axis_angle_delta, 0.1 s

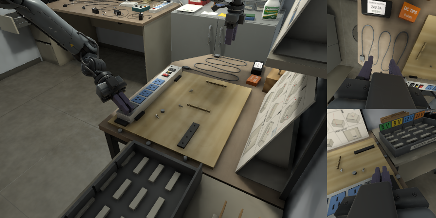R 134 -269 68, 87 -23 -43, -26 -97 0, 8. L 302 297 143, 0 0 -100, 0 -100 0, 47. Base. Camera 546 -700 531, -41 66 -63, 86 51 -3

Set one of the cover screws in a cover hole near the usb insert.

right position: -0.1 0.0 -0.2; rotation: 0.22 0.97 -0.04 0.3
left position: 0.0 0.0 0.0
